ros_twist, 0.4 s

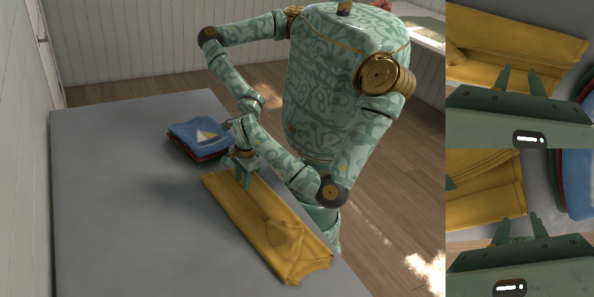R 299 -30 869, 0 1 -100, 18 -98 0, 42. L 365 100 868, -1 1 -100, 20 -98 -1, 37. Base. Camera 739 862 1641, -29 -74 -60, -94 33 5

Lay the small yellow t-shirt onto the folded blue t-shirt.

right_twist: {linear: {x: 0.000, y: 0.000, z: 0.000}, angular: {x: 0.00, y: 0.00, z: 0.00}}
right_gripper: {position: 0.042}
left_twist: {linear: {x: 0.108, y: -0.126, z: -0.017}, angular: {x: 0.00, y: 0.00, z: -0.04}}
left_gripper: {position: 0.040}
cmd_vel: {linear: {x: 0.000, y: 0.000}, angular: {z: 0.000}}
